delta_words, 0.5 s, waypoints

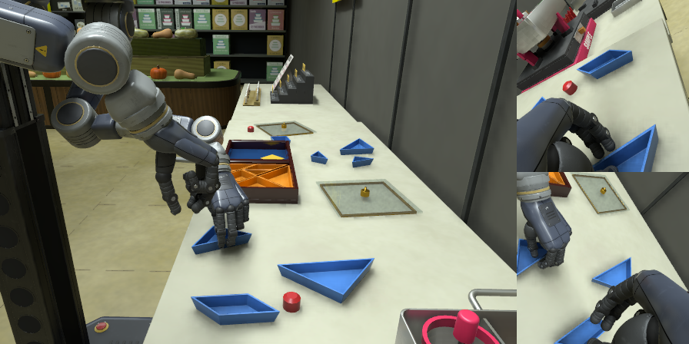R -108 249 505, -7 100 -5, 82 9 56, 14, tips 15 32 124, 23 61 126, 7 61 125, -10 40 66, -22 39 59. L -72 420 686, 4 99 -10, -40 11 91, 14, tips 15 -33 124, 23 -62 125, 6 -62 125, -10 -41 66, -22 -39 59. Base. Camera 445, 0 36 93, 100 -1 0

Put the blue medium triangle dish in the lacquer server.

R right 0 tipaway 0 close 1t500500499i500499499m500500500r500500500l501500500 L down 2 tipaway 0m500499500r500500500l500500500 B500500500
